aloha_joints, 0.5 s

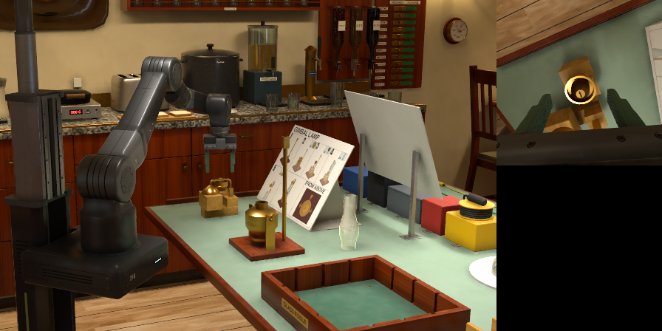R joints -96 64 40 0 76 -23, 56 708 935, 0 0 -100, 88 48 0, 75. Torso joints 481. Base. Camera 1082 -1540 1514, -37 90 -22, 92 38 1
[-1.668, 1.117, 0.696, 0.001, 1.328, -0.406, 0.68, 0.481, 0.000, 0.000, 0.000]

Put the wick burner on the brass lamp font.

[-1.663, 1.166, 0.739, 0.001, 1.236, -0.410, 0.68, 0.481, 0.000, 0.000, 0.000]
